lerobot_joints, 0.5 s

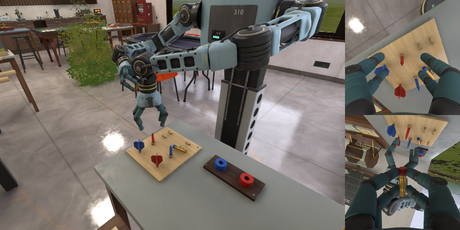R joints -1 56 -6 108 -62 61 -1, 450 -196 201, 25 90 -37, -94 14 -30, 8, tips 19 -11 131, 19 13 130, -19 12 130, -19 -12 130. L joints 80 -2 -97 61 84 -79 35, 492 -63 100, 0 0 -100, -87 50 0, 62, tips 19 39 131, 19 -39 131, -19 -39 131, -19 39 131. Torso joints 745. Base. Camera 828 403 487, -59 -61 -53, -71 70 -2
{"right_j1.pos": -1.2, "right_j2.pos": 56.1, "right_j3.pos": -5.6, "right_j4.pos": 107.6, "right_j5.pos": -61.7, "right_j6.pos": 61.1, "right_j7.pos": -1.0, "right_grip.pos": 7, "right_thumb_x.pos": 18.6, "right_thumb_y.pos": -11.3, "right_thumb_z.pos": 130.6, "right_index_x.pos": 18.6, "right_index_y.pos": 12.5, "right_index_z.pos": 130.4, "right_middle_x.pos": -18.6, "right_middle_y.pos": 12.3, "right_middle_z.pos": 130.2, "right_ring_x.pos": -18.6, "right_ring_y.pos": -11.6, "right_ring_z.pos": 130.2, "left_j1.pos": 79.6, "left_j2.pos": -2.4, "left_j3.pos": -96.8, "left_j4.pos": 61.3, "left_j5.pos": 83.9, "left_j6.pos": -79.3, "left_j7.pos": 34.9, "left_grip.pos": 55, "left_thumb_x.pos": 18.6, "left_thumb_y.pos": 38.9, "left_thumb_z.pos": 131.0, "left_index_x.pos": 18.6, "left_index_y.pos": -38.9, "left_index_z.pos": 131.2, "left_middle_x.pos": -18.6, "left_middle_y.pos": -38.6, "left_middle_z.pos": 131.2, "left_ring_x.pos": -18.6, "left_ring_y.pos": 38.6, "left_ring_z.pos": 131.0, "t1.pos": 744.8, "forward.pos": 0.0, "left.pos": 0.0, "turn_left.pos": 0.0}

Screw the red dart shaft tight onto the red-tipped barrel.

{"right_j1.pos": -1.2, "right_j2.pos": 56.1, "right_j3.pos": -5.6, "right_j4.pos": 107.6, "right_j5.pos": -61.7, "right_j6.pos": 61.2, "right_j7.pos": -1.0, "right_grip.pos": 0, "right_thumb_x.pos": 18.6, "right_thumb_y.pos": 4.9, "right_thumb_z.pos": 123.0, "right_index_x.pos": 18.6, "right_index_y.pos": -11.5, "right_index_z.pos": 117.7, "right_middle_x.pos": -18.6, "right_middle_y.pos": -10.6, "right_middle_z.pos": 117.9, "right_ring_x.pos": -18.6, "right_ring_y.pos": 11.1, "right_ring_z.pos": 118.1, "left_j1.pos": 79.1, "left_j2.pos": -2.5, "left_j3.pos": -97.1, "left_j4.pos": 61.1, "left_j5.pos": 83.4, "left_j6.pos": -78.8, "left_j7.pos": 34.9, "left_grip.pos": 35, "left_thumb_x.pos": 18.5, "left_thumb_y.pos": 26.9, "left_thumb_z.pos": 131.1, "left_index_x.pos": 18.6, "left_index_y.pos": -26.9, "left_index_z.pos": 131.2, "left_middle_x.pos": -18.6, "left_middle_y.pos": -26.6, "left_middle_z.pos": 131.2, "left_ring_x.pos": -18.6, "left_ring_y.pos": 26.7, "left_ring_z.pos": 131.0, "t1.pos": 744.9, "forward.pos": 0.0, "left.pos": 0.1, "turn_left.pos": 0.0}
